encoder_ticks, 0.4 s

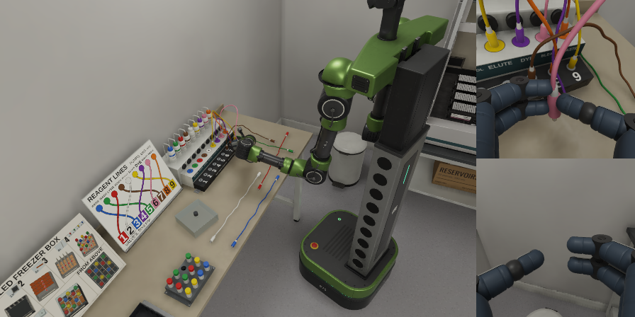R joints 76 -16 106 83 -58 3, 329 -638 930, 53 -84 -6, -84 -54 8, 22, tips 0 -20 130, 12 19 131, -12 19 131. L joints 25 1 102 68 -89 40, 601 264 916, 82 -22 -53, -22 -97 8, 3, tips 0 9 124, 12 -11 130, -12 -12 131. Torso joints 616. Base. Camera -507 1256 2121, 56 -49 -67, -71 -70 -7
2907,1867,3254,2995,1387,2077,22,0,-20,130,12,19,131,-12,19,131,2329,2063,3213,2823,1038,2508,3,0,9,124,12,-11,130,-12,-12,131,616,0,0,2048

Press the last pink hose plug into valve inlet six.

2906,1867,3254,2995,1389,2077,22,0,-20,130,12,19,131,-12,19,131,2472,2009,3151,2984,1091,2100,0,0,-6,114,12,6,119,-12,6,119,616,0,0,2048
